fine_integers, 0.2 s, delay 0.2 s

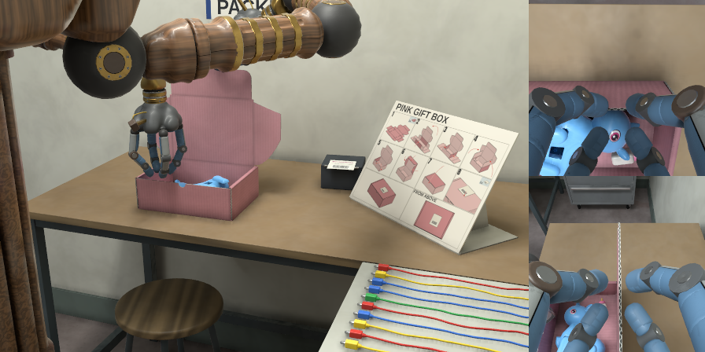R 807 -108 389, -1 82 -57, 70 -40 -59, 31, tips 0 -26 179, 25 0 179, 0 25 178, -26 0 178. L 609 -22 124, 0 0 -100, -71 70 0, 32, tips 0 26 179, 25 0 179, 0 -25 179, -26 0 179. Base. Camera -758 -822 626, 89 33 -32, 34 -94 -1
80687,-10797,38907,-20467,-8475,-4285,3120,0,-2569,17882,2542,-7,17884,7,2511,17839,-2582,-32,17841,60885,-2169,12389,-12055,28967,-10,3167,0,2595,17892,2505,5,17873,5,-2531,17896,-2583,-5,17908,0,0,0

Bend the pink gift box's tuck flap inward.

80840,-10569,38893,-20466,-8483,-4270,3151,0,-2502,17861,2615,-7,17834,7,2545,17854,-2614,-32,17856,60927,-2072,12408,-12058,28972,-16,3199,0,2612,17897,2542,5,17889,5,-2568,17912,-2621,-5,17924,6,5,4
